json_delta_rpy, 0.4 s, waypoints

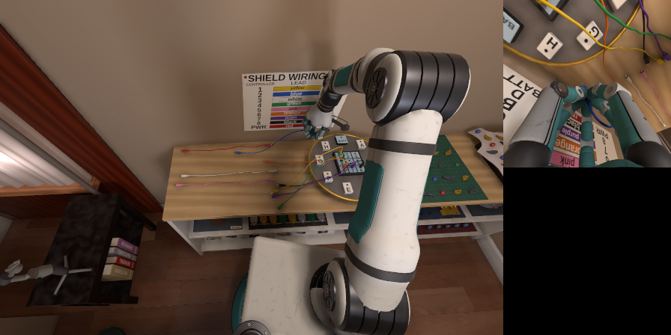R 643 54 169, 0 9 -100, -11 99 9, 7, tips 0 -12 143, 10 -4 143, 7 8 143, -7 9 143, -10 -3 143. Base. Camera 11 199 864, 53 9 -85, 16 -99 0

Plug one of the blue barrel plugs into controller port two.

{"arm": {"position": {"x": -28.8, "y": -96.3, "z": 14.4}, "rotation": {"roll": 14.0, "pitch": 1.7, "yaw": -0.8}, "grip": 0.00, "thumb": {"thumb_x": 0.0, "thumb_y": 14.7, "thumb_z": -9.6}, "index": {"index_x": -22.6, "index_y": 8.1, "index_z": -18.0}, "middle": {"middle_x": -15.5, "middle_y": -18.6, "middle_z": -18.2}, "ring": {"ring_x": 14.5, "ring_y": -17.6, "ring_z": -17.1}, "little": {"little_x": 22.6, "little_y": 8.6, "little_z": -18.1}}, "base": {"forward": 0.0, "left": 0.1, "turn_left": 0.0}}
